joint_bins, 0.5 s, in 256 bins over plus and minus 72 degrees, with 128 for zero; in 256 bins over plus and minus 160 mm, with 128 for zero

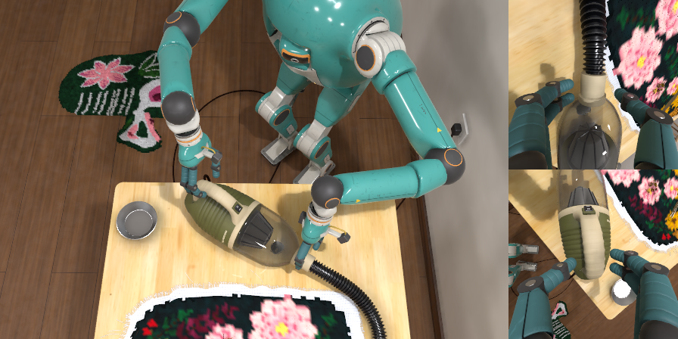R joints 120 14 -48 47 79 -89 44, 604 161 207, 8 36 -93, 97 19 16, 48, tips 0 -33 145, 12 32 146, -12 32 146. L joints 50 85 -13 107 70 -88 -133, 532 438 99, 31 14 -94, 91 23 34, 59, tips 0 40 146, 12 -36 147, -12 -36 147. Torso joints 369. Camera 878 610 1354, -30 -31 -90, -72 70 0

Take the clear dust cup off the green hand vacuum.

126 124 127 123 126 132 126 87 128 129 128 128 127 129 128 127 129 127 124 124 125 122 133 126 94 128 125 128 128 130 127 128 130 127 128
